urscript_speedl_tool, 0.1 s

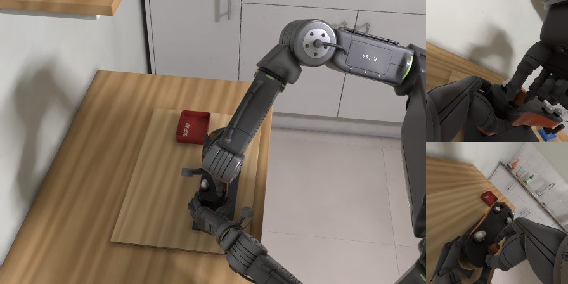R 16 967 884, 0 100 0, 9 0 100, 16, tips 13 19 104, 12 59 105, 5 37 62, -8 34 56, -17 33 50. L -1 1011 883, 14 26 96, 99 0 -15, 59, tips 13 -5 105, 18 -78 106, 4 -77 105, -10 -75 102, -23 -73 92. Base. Camera 1118, 0 68 73, 100 0 0

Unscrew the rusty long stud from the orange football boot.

speedl(in_tool([0.000, 0.000, 0.000, 0.00, 0.00, 0.00]), a=5) # right
rq_move(210) # right
set_thumb([0.000, 0.026, 0.000]) # right
set_index([-0.001, -0.016, -0.004]) # right
set_middle([0.000, 0.000, 0.000]) # right
set_ring([0.000, 0.000, 0.000]) # right
set_little([0.000, 0.000, 0.000]) # right
speedl(in_tool([0.000, 0.000, 0.000, 0.00, 0.00, 0.00]), a=5) # left
rq_move(113) # left
set_thumb([0.000, 0.000, 0.000]) # left
set_index([0.000, 0.000, 0.000]) # left
set_middle([0.000, 0.000, 0.000]) # left
set_ring([0.000, 0.000, 0.000]) # left
set_little([0.000, 0.000, 0.000]) # left
set_base([0.000, 0.000, 0.00])
